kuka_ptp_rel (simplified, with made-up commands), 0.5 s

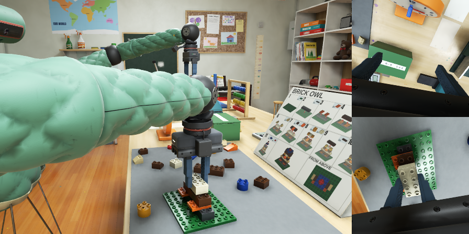R joints 123 70 -120 122 -80 86 -46, 627 -395 82, 0 0 -100, 100 8 0, 30. L joints 117 43 -99 89 -71 100 -134, 824 251 295, 0 0 -100, 0 100 0, 110. Torso joints 456. Camera 446 -894 358, 25 94 -22, 97 -26 -1

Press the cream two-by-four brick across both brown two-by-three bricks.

R: PTP_REL {A1 -0.29, A2 -0.20, A3 -1.35, A4 -0.01, A5 -0.96, A6 -1.41, A7 -0.04}
R: GRIP(0.0)
L: PTP_REL {A1 -0.13, A2 -0.15, A3 -0.05, A4 -0.23, A5 -0.04, A6 -0.03, A7 -0.10}
